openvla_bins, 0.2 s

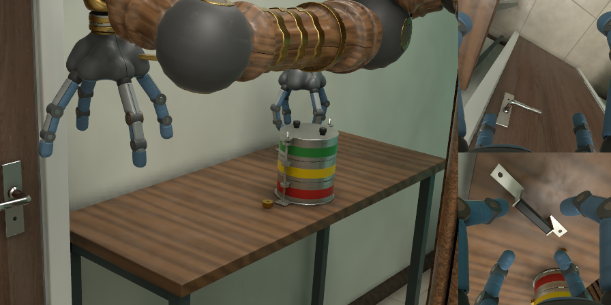R 201 -82 2184, -4 95 30, 49 28 -82, 97, tips 0 -58 179, 58 0 179, 0 58 179, -59 0 179. L -202 -24 1281, -4 95 31, 56 28 -78, 195, tips 0 110 179, 110 0 179, 0 -110 179, -110 0 179. Camera 711, 4 -95 -32

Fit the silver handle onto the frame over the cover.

128 138 134 128 128 128 127 128 128 128 128 128 128 128 128 128 128 128 128 128 128 128 128 128 128 255 128 128 128 128 128 128 128 128 128 128 128 128
